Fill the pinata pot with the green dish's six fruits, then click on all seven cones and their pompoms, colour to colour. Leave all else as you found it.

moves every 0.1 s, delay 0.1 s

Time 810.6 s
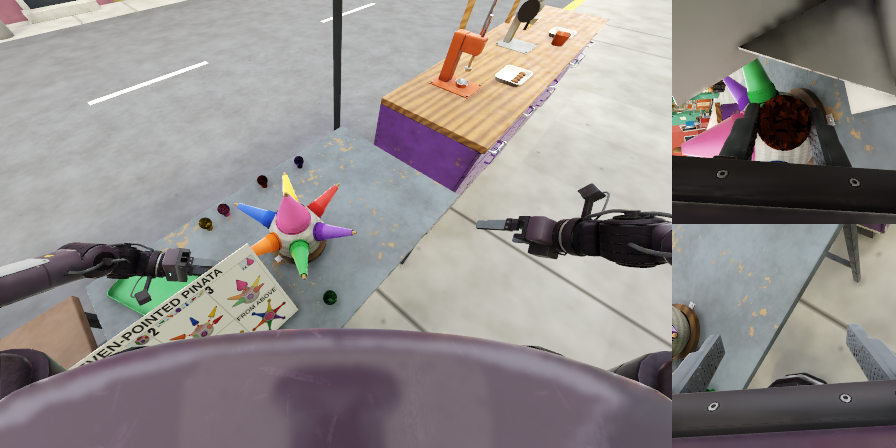C557 R601620321474580554592537490110e629542212 L423651308589544510456590493042e372557246 E500557

hold
hold
L501499500
L501499500
hold
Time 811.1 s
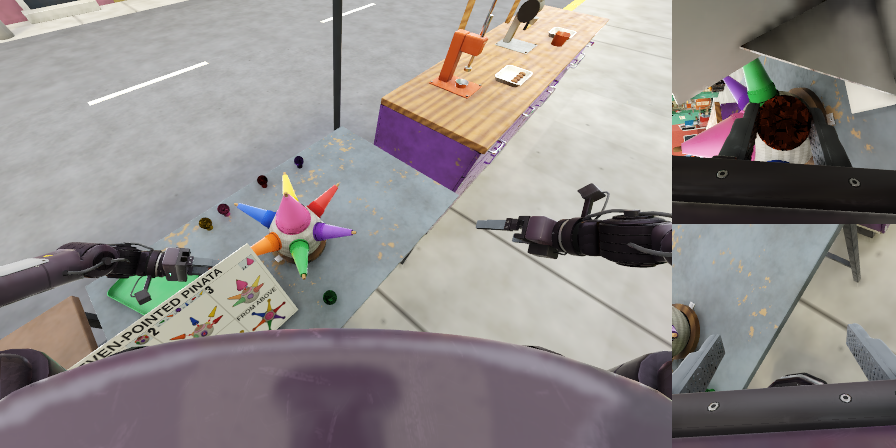C557 R601620321474580554592537490110e629542212 L423650308589544510456590492042e372557246 E500557

hold
L502501502499501500500
L505503505499502500500
L506504506
L507503506
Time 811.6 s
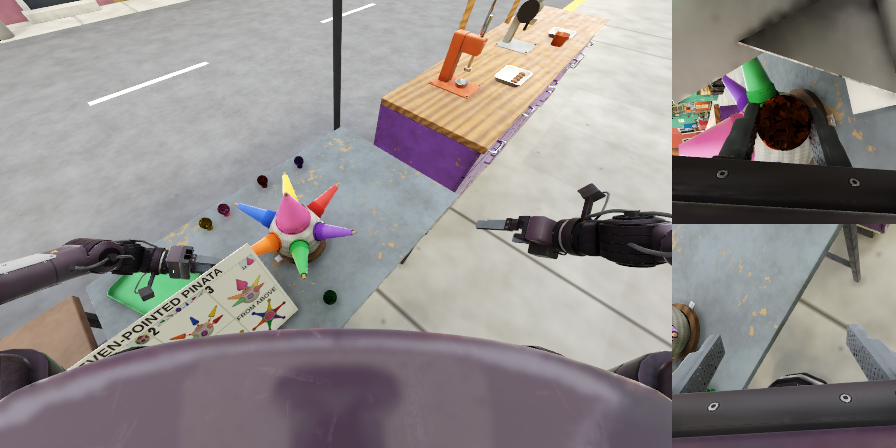C557 R601620321474580554592537490110e629542212 L425652310589544508456590492042e372558249 E500557

L507503506
L508503507
L508502507
L508501507
L509501507
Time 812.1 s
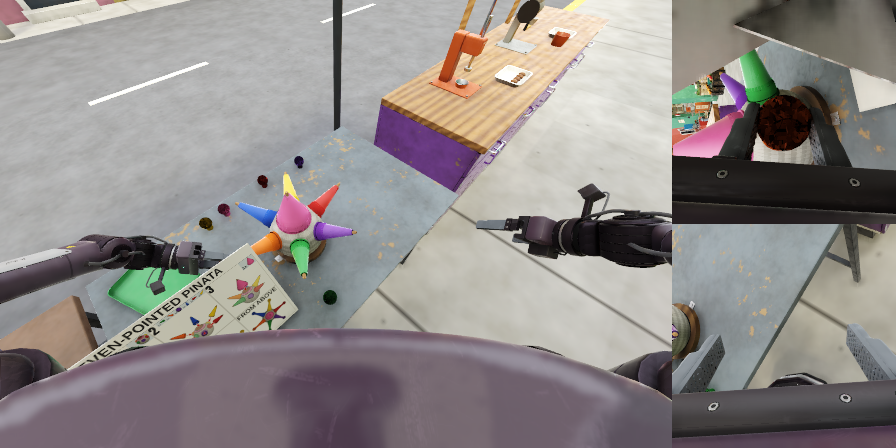C557 R601619321474580554592537491110e629542212 L428653314589544508456590492042e374560253 E500557

L508501506
L506501504
hold
hold
L505502504
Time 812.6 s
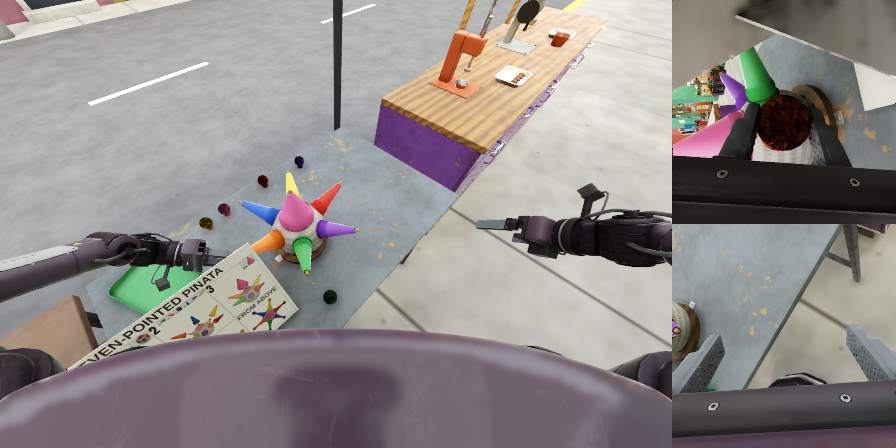C557 R601619322474580554592537490110e629542213 L429653316589544508456590492042e374561254 E500557

L506503505500501500500
L507503506
hold
L507503506
hold
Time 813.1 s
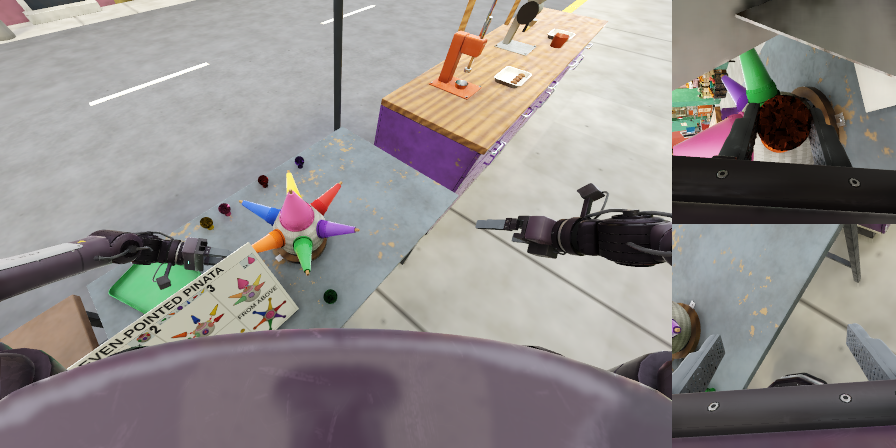C557 R601619322474580554593537491110e629542214 L430653317590543506457590492042e375561257 E500557

L504502504
L502500501
L500499499
L498498497
L498498497
L498498497
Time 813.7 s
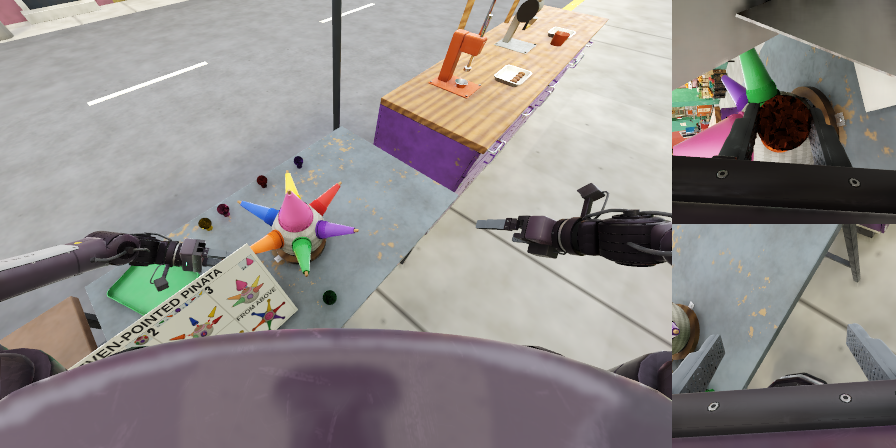C557 R601620321474580554592537490110e629542212 L429653315590544507457590492042e373560253 E500557

hold
hold
hold
hold
hold
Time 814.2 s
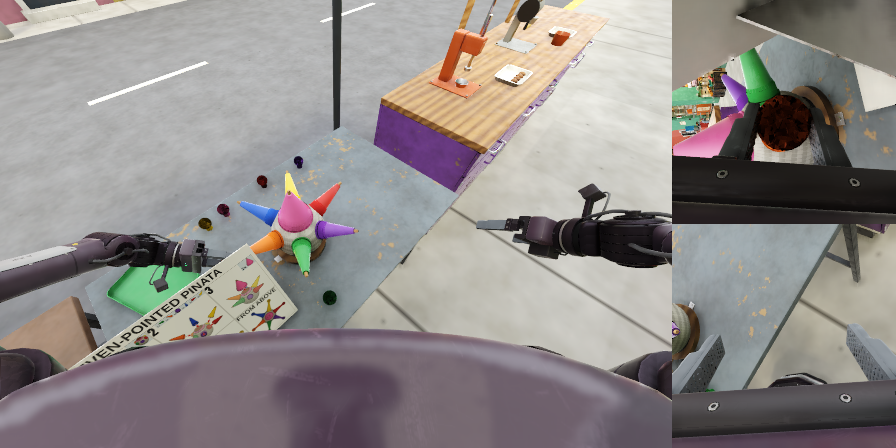C557 R601619321474580554592537490110e629542211 L429653314590544507457590492042e373560253 E500557

L498498498500500501520
hold
hold
hold
hold
L500500499
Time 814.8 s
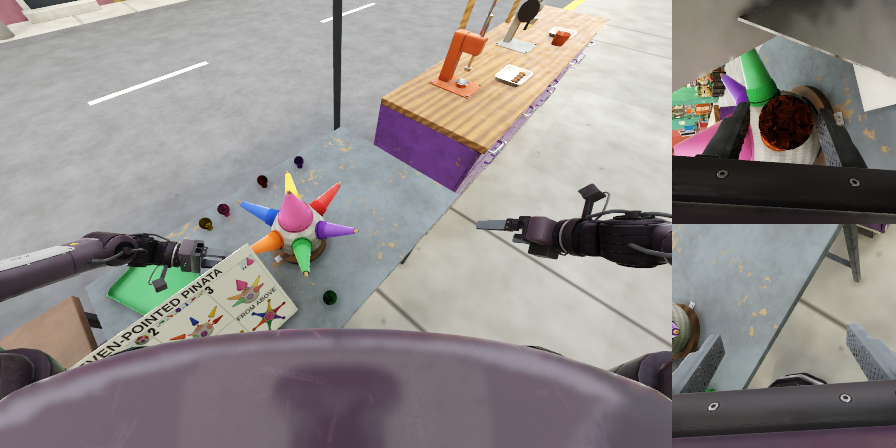C557 R601619321474580554592537490110e629542212 L428653314589544507456590492062e373560253 E500557

hold
hold
hold
hold
hold
hold
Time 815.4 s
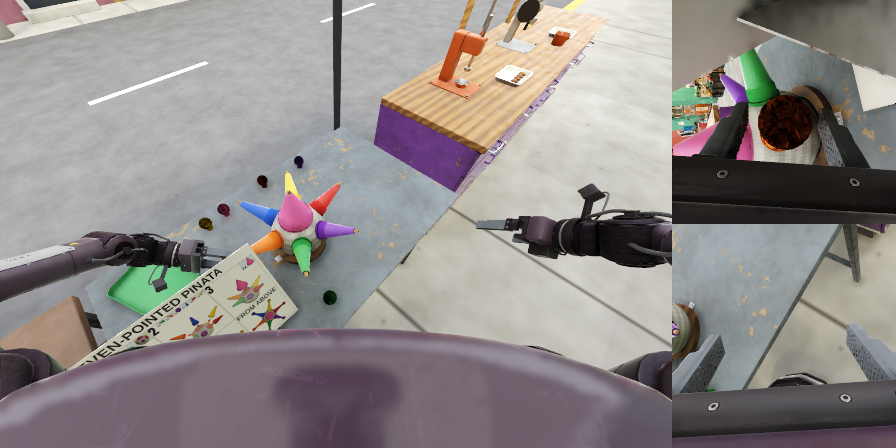C557 R601620321474580554592537490110e629542212 L428653314589544507456589492062e373560253 E500557

hold
L500500498
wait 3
R481511492501492499500 L482490497
R461524485503484498460 L465481497501499501500
R452529482504481498500 L466476499504495509500
R450529481505480498500 L476474501506492518500
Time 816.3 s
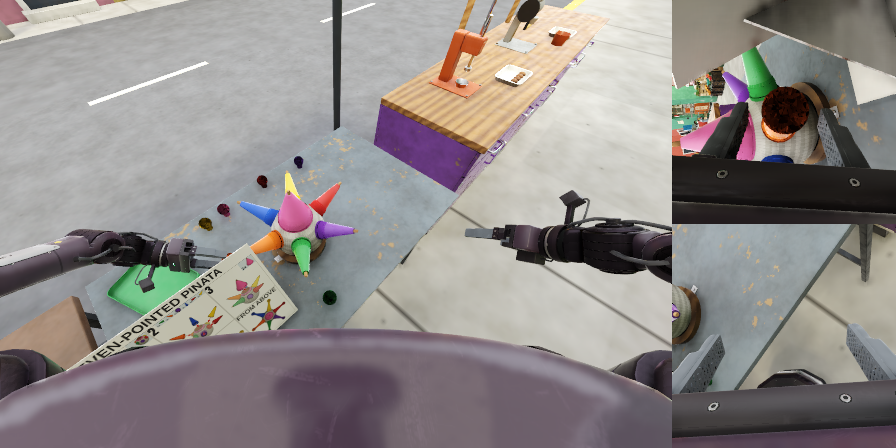C557 R590627317467579552593535506110e630542214 L419648314588547510454588492062e372555246 E500557

R450530480506480498500 L481472501508490523500
R451531480506480499500 L483472503509489524500e501490449
R452531481507481499500 L484471505510488523500
R451530482508481499500 L484470507511488522500
R450530482508481500500 L483472506510489521500
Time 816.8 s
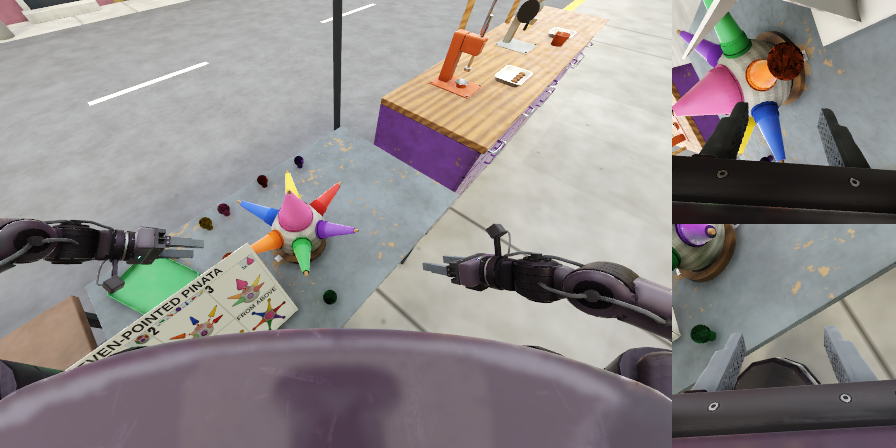C557 R562644308451575545585529544070e633547230 L408632316556575536422562492062e373549219 E500557

R450531482508481500500 L485474506509490518500
R450531483510481500500 L488478505508491514500e507500480
R451530483511482500500 L491483504507493511500e505504484
R451530483511482501500e486538544 L495490502504496506500e502502493
R451530484511483501500e480540542 L499497500502499502500
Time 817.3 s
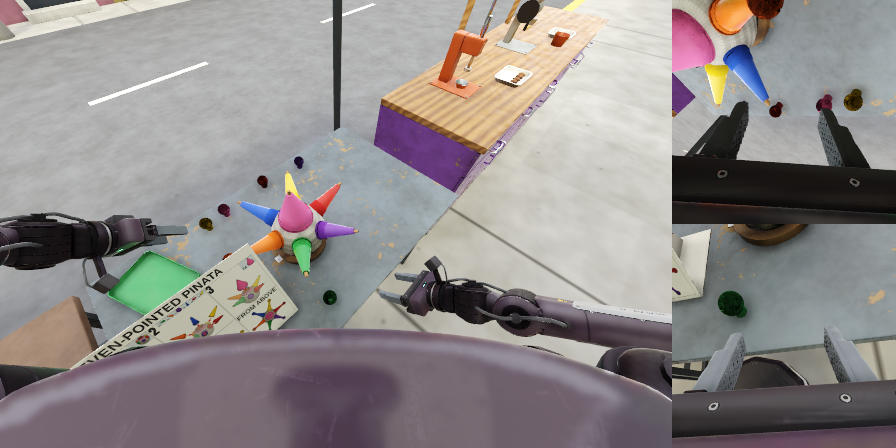C557 R534661298436567537563518576070e630566255 L401620319526580554409539486062e376549208 E500557

R453528486512484501500e476540536
R457527487511486502500e474539529 L501500499500500500500
R465522491510489502500
R473516495508491501500 L501499498
R486509497
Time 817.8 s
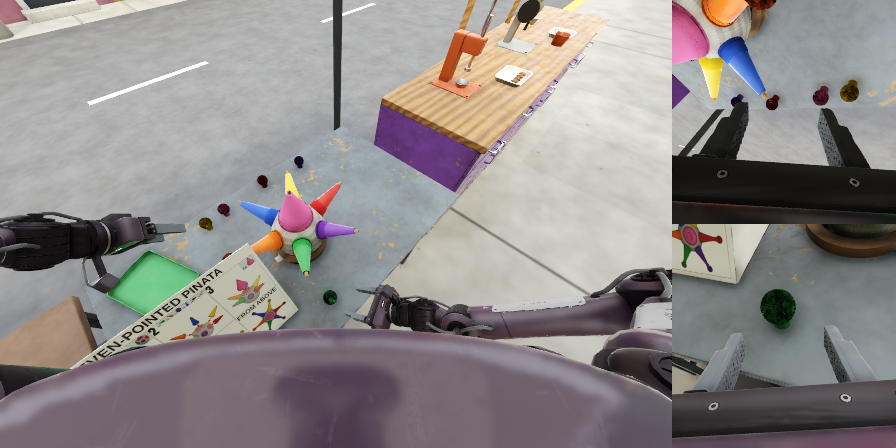C557 R512675292425559532541503591070e619582267 L401620319525580555409539485062e377549208 E500557

R497503498501499500500
hold
R501499500
hold
hold
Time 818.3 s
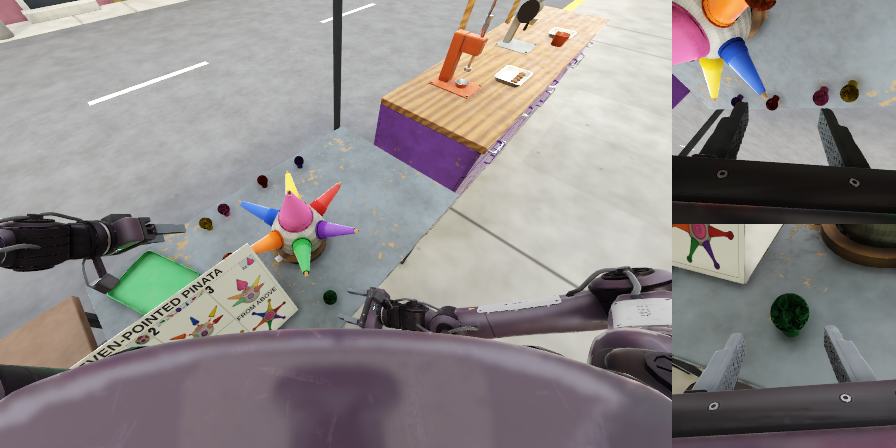C557 R508677292424557531537500593070e616586270 L401620319525580555409539485062e377549208 E500557

hold
R502499500 L502499499
hold
hold
hold
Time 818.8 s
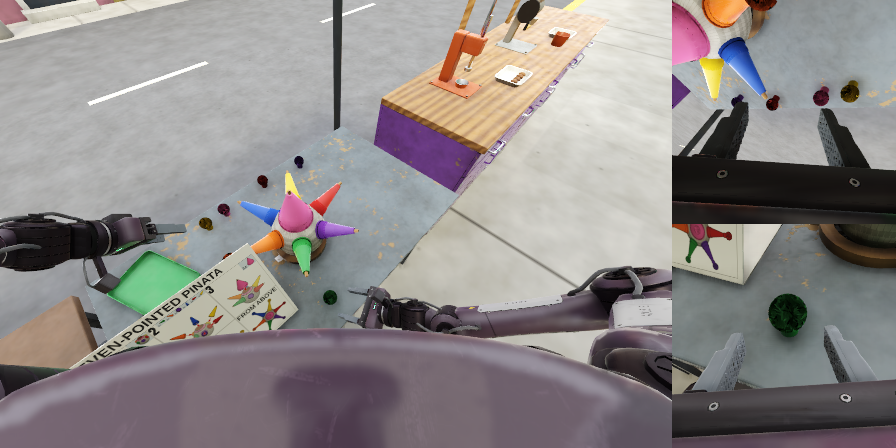C557 R509677292424557531537500593070e616586269 L402620319525580555409539485062e377549208 E500557

R490507506
R480514512500499500500
R478516512
R481514508
R485511505
